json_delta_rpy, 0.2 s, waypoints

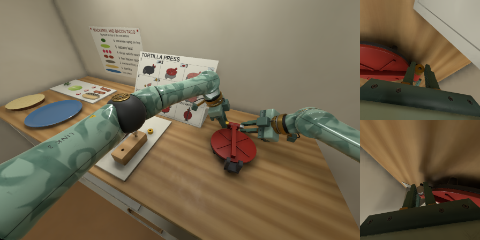R 640 -181 39, 49 58 -65, -84 12 -53, 19. L 652 -98 43, 8 -49 -87, 98 -13 17, 24. Base. Head 11 40. Camera 201 15 406, 76 15 -64, 19 -98 0

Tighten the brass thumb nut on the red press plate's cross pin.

{"right": {"position": {"x": 0.5, "y": 1.3, "z": -1.2}, "rotation": {"roll": 2.2, "pitch": 15.7, "yaw": 0.3}, "grip": 0.00}, "left": {"position": {"x": -0.1, "y": 0.8, "z": -0.2}, "rotation": {"roll": -1.2, "pitch": -9.2, "yaw": 0.0}, "grip": 0.00}, "base": {"forward": 0.1, "left": -0.1, "turn_left": 0.0}, "head": {"pan": -0.1, "tilt": 0.0}}
